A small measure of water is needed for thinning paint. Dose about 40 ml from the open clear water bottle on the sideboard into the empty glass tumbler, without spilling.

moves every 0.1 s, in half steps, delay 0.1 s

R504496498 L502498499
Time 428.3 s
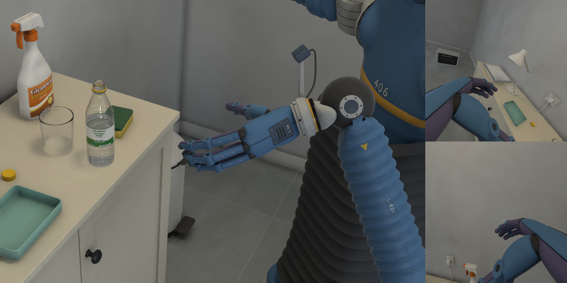C535 R476608637439549438421462548116t515473639i523611642m506611642r489611637e529670753 L512651481426542553553489584116t515527639i523389642m506389642r489389637e622727432

L500498504
L495500513501502502500
L486506528499502503500
L474514545500504504500
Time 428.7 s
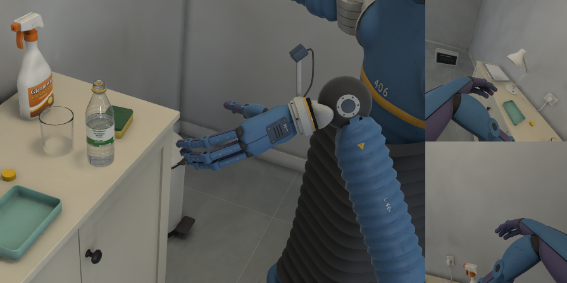C535 R476608636439549438421462548116t515473639i523611642m506611642r489611637e529670753 L510652483426541553554489583116t515527639i523389642m506389642r489388637e621727432

R503496501 L465522564501506506500
L460534577501506506500
L458540583499506507500
L457544585499506507500e464540547
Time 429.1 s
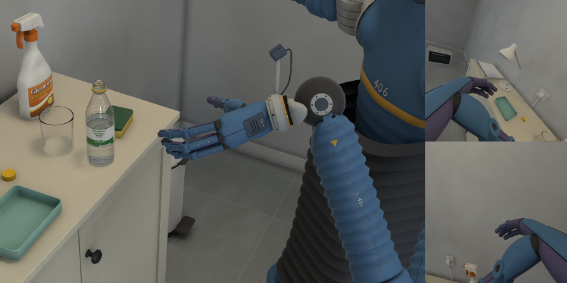C535 R476608637439549438421462548116t515473639i523611642m506611642r489611637e529670753 L502658498427538556558492581116t515527639i523389642m506389642r489388637e613733439

L458548583501506506500e469542549
L459552580501506506500e474546554
L459556578501506506500e477550556
L459560578501506506500e482550557
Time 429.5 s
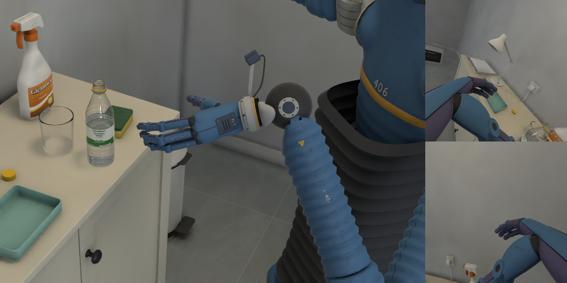C535 R476608637439549438421462548116t515473639i523611642m506611642r489611637e529669753 L492669516428536559562495579116t515527639i523389642m506389642r489388637e606742449

L457562574501504506500e486548557
L455562571499504507500
L454564567498506505500
L454568563500506504500
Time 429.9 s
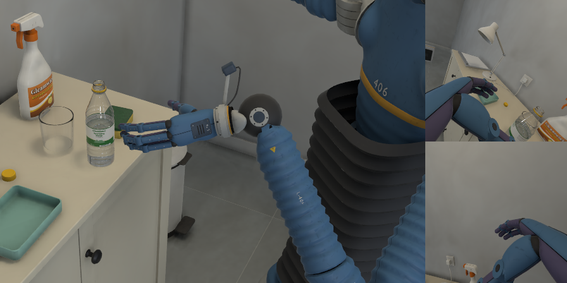C535 R476608637439549438421462548116t515473639i523611642m506611642r489611637e529669753 L481683533429533562565498576116t515527639i523389642m506389642r489388637e602752461

L457562555500504504500e498538549
L463554543502502504500e498528540
L471538528
L482524519
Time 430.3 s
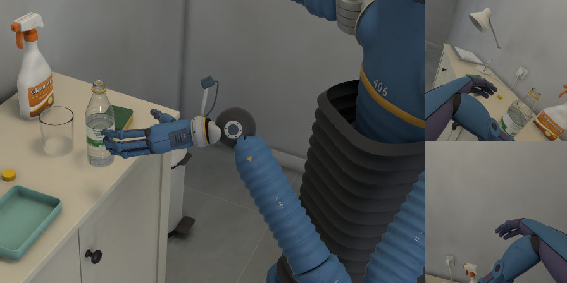C535 R476608637439549438421462548116t515473639i523611642m506611642r489611637e529669753 L472697544430531564567500574116t515527639i523389642m506389642r489388637e601759472

L493510508
hold
L502498499
hold
hold
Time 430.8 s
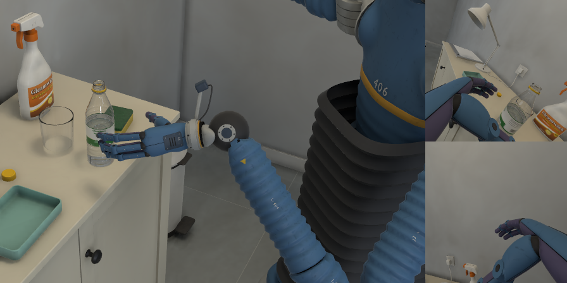C535 R476608637439549438421462548116t515473639i523611642m506611642r489611637e529669753 L469699546429531564567500574116t515527639i523389642m506389642r489388637e601762475

hold
L504494498
L505492498
hold
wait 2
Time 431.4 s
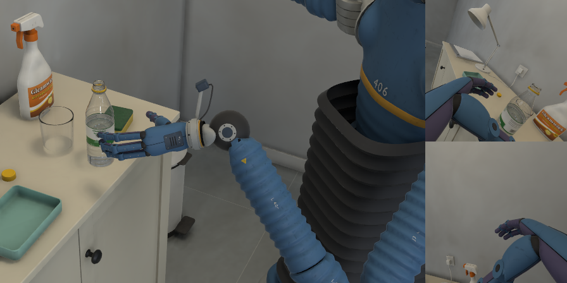C535 R476608637439549438421462548116t515473639i523611642m506611642r489611637e529669753 L470699546429531564567500574116t515527639i523389642m506389642r489388637e601761475

L496500502t500498501i500503500m500503500r500503500
L491504509t500495502i500506500m500506500r500506500
L481514517t500492502m500505500r500505500
L471522524t500496501i500505500m500505500r500505500
L459530532t500496501i500505500m500505500r500505500e479508531
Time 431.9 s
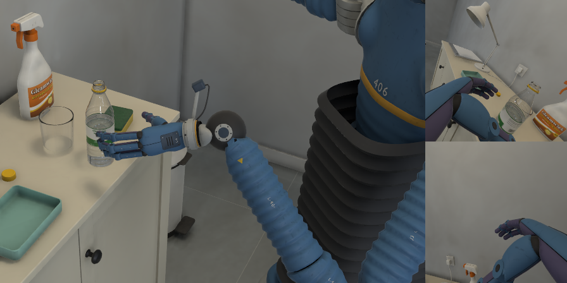C535 R476608637439549438421462548116t515473639i523611642m506611642r489611637e529669753 L467701548430531564567500574113t515522641i523394642m506394642r490394637e600762477

L455534536t500495501i500503500m500502500
L456534538t500486503i500507501m500503500
L461532535t500499500i500501500m500501500
L470526531t500504499
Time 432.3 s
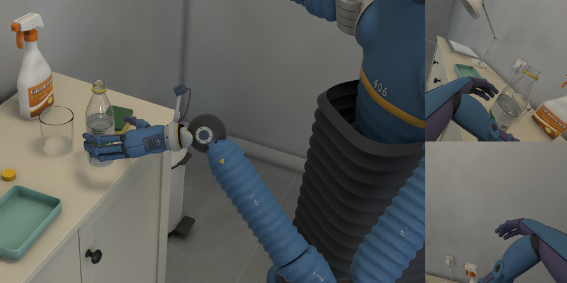C535 R476608637439549438421462548116t515473639i523611642m506611642r489611637e529670753 L457709556430531564567500574100t515514642i523400642m506398642r490398637e595764485

L477520526e487502525
L484512518
R503496497 L492504510
L497502503
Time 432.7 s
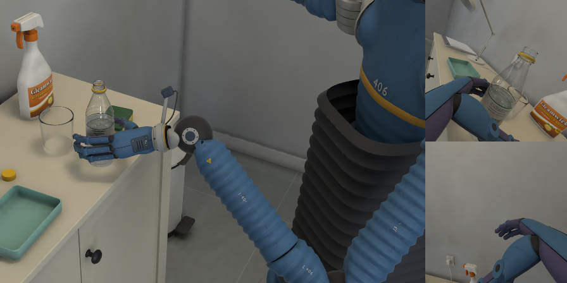C535 R476608637439549438421462548116t515473639i523611642m506611642r489611637e529669753 L451714561430531564567500574103t515518641i523400642m506399642r490398637e592765491

L500498500
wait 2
Lt500498500i500502500m500502500r500502500
R504496498 Lt500495500i500505500m500505500r500505500
Li500505500m500505500r500505500
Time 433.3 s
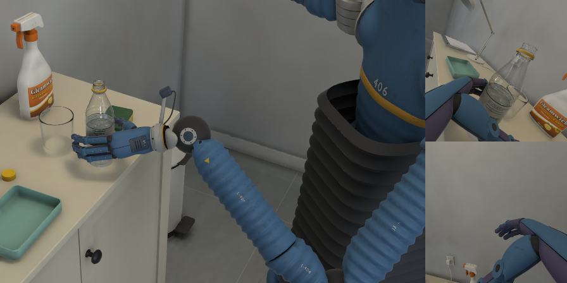C535 R476608637439549438421462548116t515473639i523611642m506611642r489611637e529669753 L450715562429531564567500574103t515517641i523400642m506399642r490399637e592765492

Lt500497502i500505500m500505500r500505500
Lt500497501i500505500m500505500r500505500
Li500505500m500505500r500505500
Lt500496498i500505500m500505500r500505500
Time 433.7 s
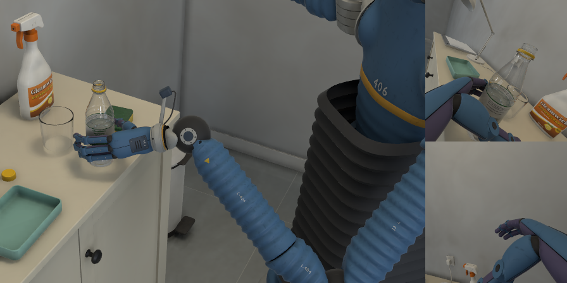C535 R476608637439549438421462548116t515473639i523611642m506611642r489611637e529669753 L450715562429531564567500574091t515513643i523407642m506406642r490405637e592765491

Lt500496499i500505500m500505500r500505500
Li500505500m500505500r500505500
Lt500497498i500505500m500505500r500505500
Lt500495498i500505500m500505500r500505500
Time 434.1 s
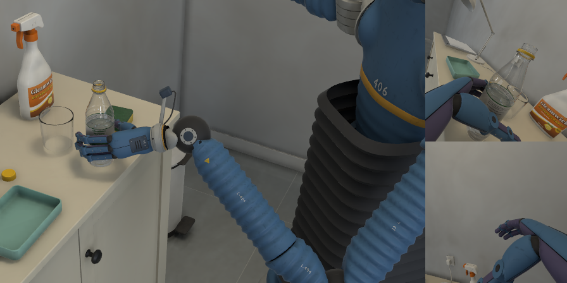C535 R476608637439549438421462548116t515473639i523611642m506611642r489611637e529669753 L451715562429531564567500574083t515510643i523413642m506412642r490412637e592765491

Lt500502499i500505500m500505500r500505500
Li500505500m500505500r500501500
Li500505500m500505500
Li500505500m500505500r500499500
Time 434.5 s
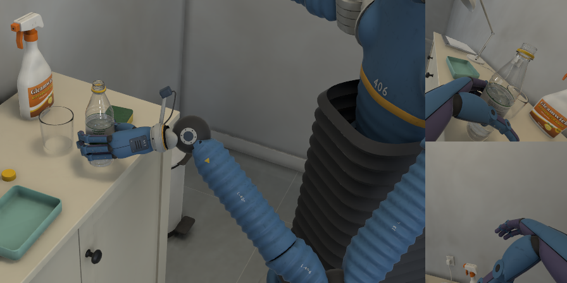C535 R476608637439549438421462548116t515473639i523611642m506611642r489611637e529669753 L451715562429531564567500574075t515509641i523419642m506419642r490416637e592765491

Li500505500m500505500
Li500505500m501500500
Li500505500m500499500
Li500505500
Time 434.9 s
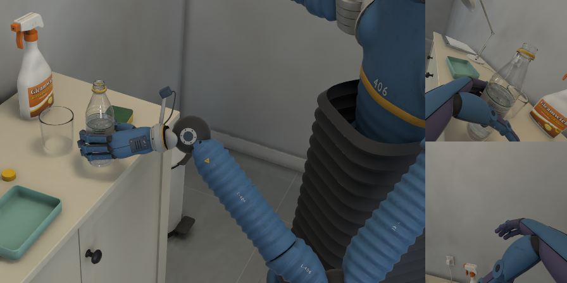C535 R476608637439549438421462548116t515473639i523611642m506611642r489611637e529669753 L450715562429531564567500574071t515510641i523426642m506422642r490415637e592765491

Lt500493502i500502499m500502499r500501500
Lt500482505i499508498m500506499r500502500
Lt500470506i499514496m500509498r500504500
Lt500471504i498517495m500510497r500504499
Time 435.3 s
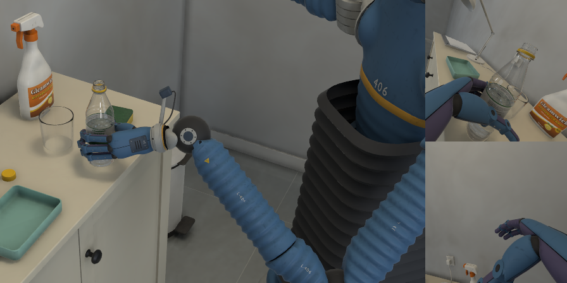C535 R476608637439549438421462548116t515473639i523611642m506611642r489611637e529669753 L450715562429531564567500574066t515506642i523428642m506422642r490416637e592765491

Lt501477503i498518495m500511497r500506499
hold
hold
L502486499t500483501r500506499
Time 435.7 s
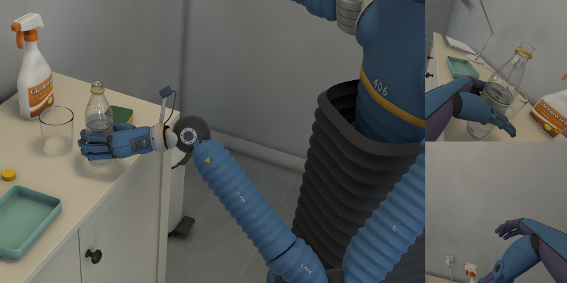C535 R476608637439549438421462548116t515473639i523611642m506611642r489611637e529669753 L450714562429531564567500574053t515494646i523428641m506424642r490417637e592765492

L501476497498500501500
L500462491494496501500e475480494
L500458485487490499500e466464478
L498464481479486496500e463460477
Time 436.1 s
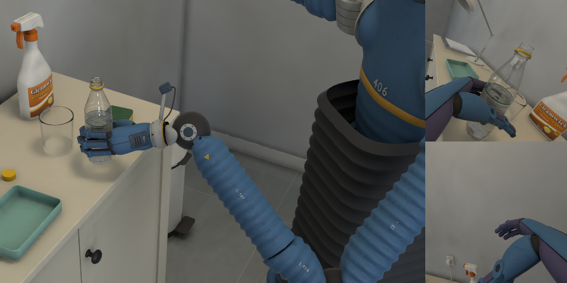C535 R476608637439549438421462548116t515473639i523611642m506611642r489611637e529669753 L450711561429532562566501575053t515495646i522429641m506425642r489418637e590764491

L495474480472484495500t501484501m499508497e465462485
L496482482467484495500e467466491
L496488482467484495500e468468493
L495490480466484493500e468468493
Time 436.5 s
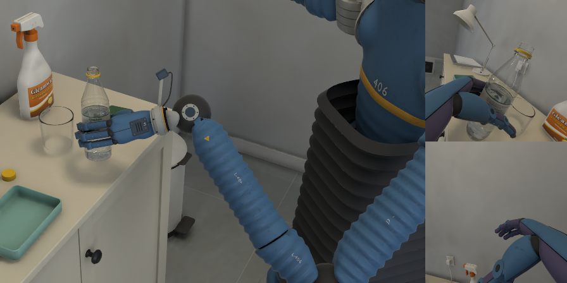C535 R476608637439549438421462548116t515473639i523611642m506611642r489611637e529669753 L449706556423545546557515580054t515496645i522429641m506425642r489418637e583755486

L495492480468484493500e468466493
L495492480467484491500
L497494479467484491500t500484502i499517496m500508498r501505500
L497494479468486488500
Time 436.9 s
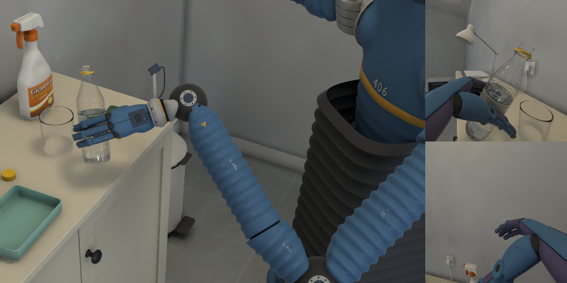C535 R476608637439549438421462548116t515473639i523611642m506611642r489611637e529669753 L447707551422558524549532581055t515496645i522429641m505425642r489418637e576748484

L496498477468486488500
L496496477468486488500e471462494
L496500477469486485500t500485501i499516496r500506499e469460494
L496500476469486485500e471462498
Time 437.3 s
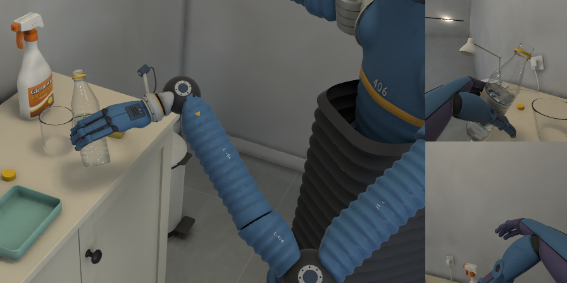C535 R476608637439549438421462548116t515473639i523611642m506611642r489611637e529669753 L446707545426567501544547577053t515496646i522429642m506425642r490419638e571741483

L496502477468486484500e473464499
L497502479468488484500
L498504481470490483500
L498504481473492484500
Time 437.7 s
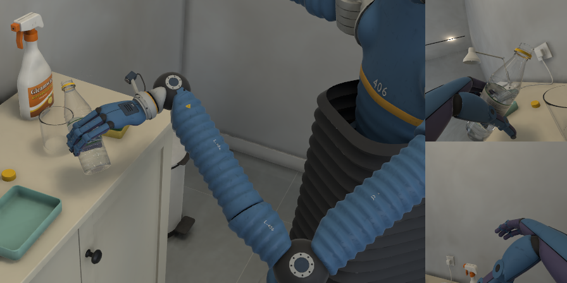C535 R476608637439549438421462548116t515473639i523611642m506611642r489611637e528669753 L445709539436573477542559569055t514497645i522430642m506425642r489419638e565733482

L497506484476496485500
L499506487476498487500e487474495
L499506492479498488500e489478496
L499506494484500490500e491484500
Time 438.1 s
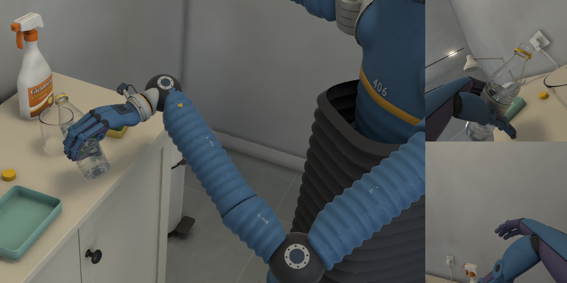C535 R476608637439549438421462548116t515473639i523611642m506611642r489611637e528669753 L445712534445574460547566558055t514497645i522430642m506426642r489419638e563728480

L498506496487500491500i500515497
L499506498488500492500
L500502500491500495500
L503498501t501476501i499515495r500505499
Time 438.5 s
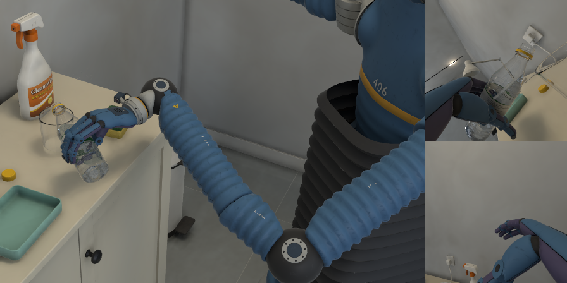C535 R476608637439549438421462548116t515473639i523611642m506611642r489611637e529669753 L444714533451573452552569551055t514497645i523430642m506425642r490419638e561725480

hold
hold
hold
Lt501474502i498521495m500512497r500505499
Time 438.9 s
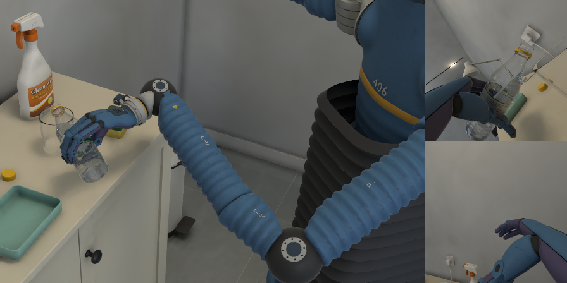C535 R476608637439549438421462548116t515473639i523611642m506611642r489611637e529669753 L444714533452572451552569550054t515496645i523428642m506425643r490418638e561725480

hold
hold
hold
hold
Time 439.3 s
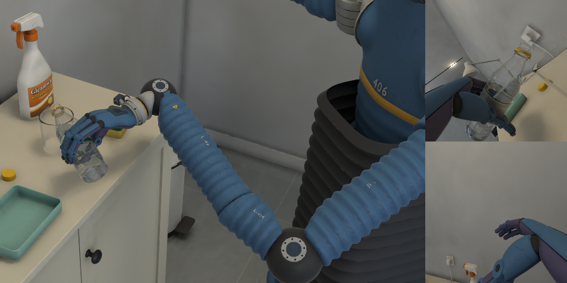C535 R476608637439549438421462548116t515473639i523611642m506611642r489611637e529669753 L444714533452572451552569550051t515493646i522428642m506426643r489418638e561725480

hold
hold
hold
hold
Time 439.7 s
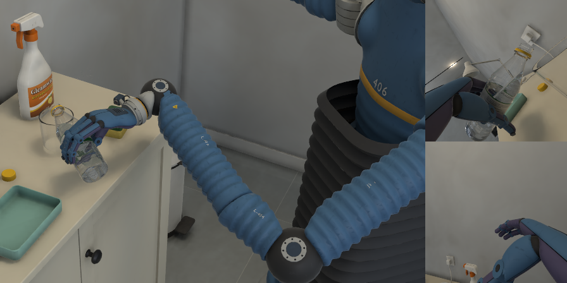C535 R476608637439549438421462548116t515473639i523611642m506611642r489611637e529669753 L444714533452572451552569550051t515493646i522428642m506426643r489418638e561725480

hold
hold
hold
hold
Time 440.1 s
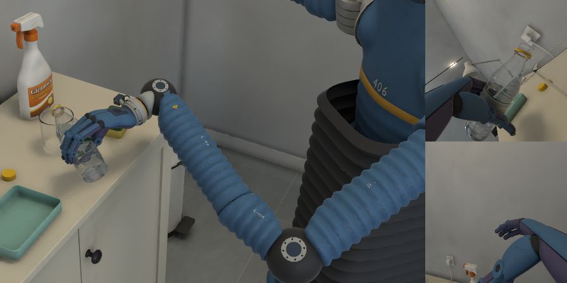C535 R476608637439549438421462548116t515473639i523611642m506611642r489611637e529669753 L444714533452572451552569550051t515493646i522428642m506426643r489418638e561725480

hold
hold
hold
hold
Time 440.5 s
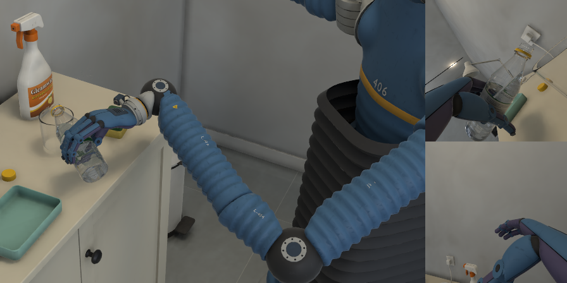C535 R476608637439549438421462548116t515473639i523611642m506611642r489611637e529669753 L444714533452572451552569550051t515493646i522428642m506426643r489418638e561725480

hold
hold
hold
hold
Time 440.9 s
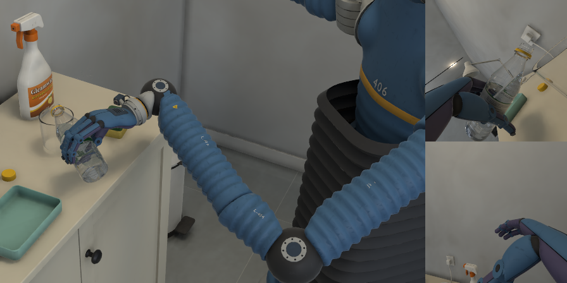C535 R476608637439549438421462548116t515473639i523611642m506611642r489611637e529669753 L444714533452572451552569550051t515493646i522428642m506426643r489418638e561725480

hold
hold
hold
hold
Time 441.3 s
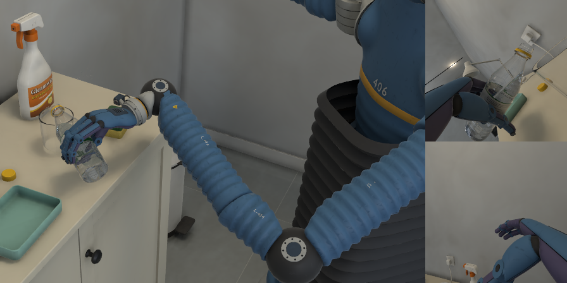C535 R476608637439549438421462548116t515473639i523611642m506611642r489611637e529669753 L444714533452572451552569550051t515493646i522428642m506426643r489418638e561725480

hold
hold
hold
hold
